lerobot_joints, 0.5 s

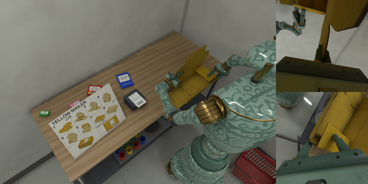R joints 27 60 -44 112 86 -69 87, 417 -251 871, 23 39 -89, 45 77 46, 75. L joints 28 6 -22 63 142 -75 -84, 515 -5 953, 21 -96 20, 98 21 1, 2. Torso joints 376. Base. Camera -220 761 2057, 52 -28 -80, -46 -89 1
{"right_j1.pos": 26.9, "right_j2.pos": 59.8, "right_j3.pos": -44.2, "right_j4.pos": 112.0, "right_j5.pos": 85.8, "right_j6.pos": -69.1, "right_j7.pos": 86.7, "right_grip.pos": 68, "left_j1.pos": 28.0, "left_j2.pos": 6.5, "left_j3.pos": -21.7, "left_j4.pos": 62.9, "left_j5.pos": 141.6, "left_j6.pos": -75.5, "left_j7.pos": -83.6, "left_grip.pos": 2, "t1.pos": 375.6, "forward.pos": 0.0, "left.pos": 0.0, "turn_left.pos": 0.0}

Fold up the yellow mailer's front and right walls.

{"right_j1.pos": 27.3, "right_j2.pos": 58.7, "right_j3.pos": -44.8, "right_j4.pos": 113.3, "right_j5.pos": 81.8, "right_j6.pos": -70.8, "right_j7.pos": 95.7, "right_grip.pos": 66, "left_j1.pos": 28.0, "left_j2.pos": 6.4, "left_j3.pos": -21.7, "left_j4.pos": 62.9, "left_j5.pos": 141.5, "left_j6.pos": -75.3, "left_j7.pos": -83.6, "left_grip.pos": 0, "t1.pos": 375.4, "forward.pos": -0.1, "left.pos": 0.0, "turn_left.pos": 0.0}
